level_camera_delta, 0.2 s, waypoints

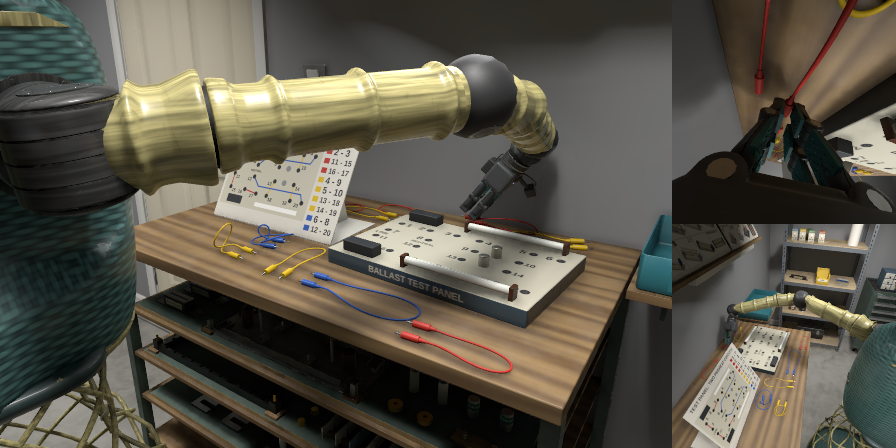R 336 384 1220, -47 80 36, -60 1 -80, 11. Base. Camera 441, -1 33 95, 100 2 0

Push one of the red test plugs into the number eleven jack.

R487454491490491485489 B500500500
